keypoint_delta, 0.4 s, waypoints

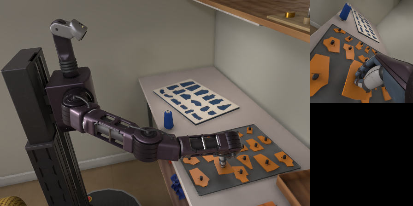R 206 717 770, 0 100 0, 20 0 98, 4, tips 13 29 104, 20 45 105, 6 46 105, -8 35 48, -18 35 43. Base. Camera 782, -4 49 87, 100 8 0

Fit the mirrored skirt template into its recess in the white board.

R501500503501500504499500495t501508498i499496498m500497498r500500500l500500500 B537558519
